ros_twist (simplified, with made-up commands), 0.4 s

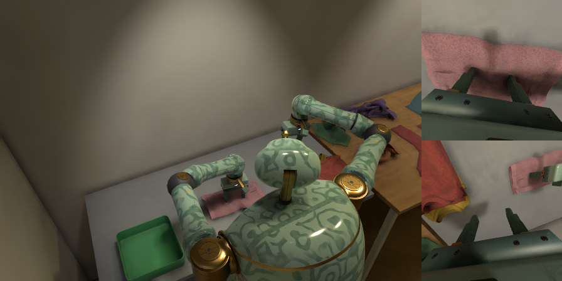R 481 -332 211, 5 17 -98, 15 97 17, 60. L 490 -60 19, 1 0 -100, 21 98 0, 71. Base. Camera -336 409 1152, 70 -32 -64, -45 -89 -6

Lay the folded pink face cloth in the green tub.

right_twist: {linear: {x: 0.000, y: 0.000, z: 0.000}, angular: {x: 0.00, y: 0.00, z: 0.00}}
right_gripper: {position: 0.060}
left_twist: {linear: {x: -0.002, y: -0.002, z: -0.001}, angular: {x: -0.01, y: 0.00, z: 0.00}}
left_gripper: {position: 0.065}
cmd_vel: {linear: {x: 0.000, y: 0.000}, angular: {z: 0.000}}
